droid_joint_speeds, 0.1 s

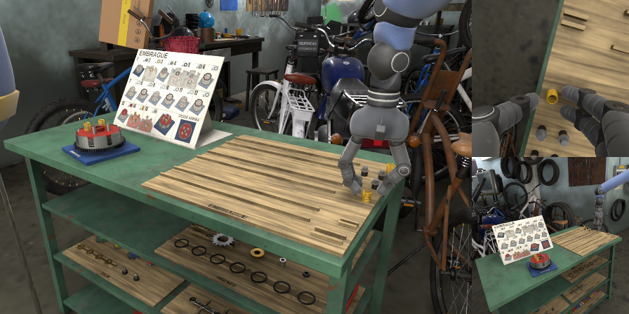R joints 95 74 -122 104 -63 -5 35, 600 -608 50, 1 0 -100, 13 99 0, 30, tips 0 -27 177, 15 26 178, -15 26 178. Torso joints 785. Base. Camera -171 -511 403, 90 24 -37, 25 -97 0

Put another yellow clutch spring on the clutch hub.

[-0.04, -0.02, 0.00, -0.02, 0.04, -0.01, 0.00, 0.81, 0.000, 0.000, 0.000, 0.000, 0.000, 0.000, 0.000, 0.000, 0.000, 0.000, 0.000, 0.000, 0.00]
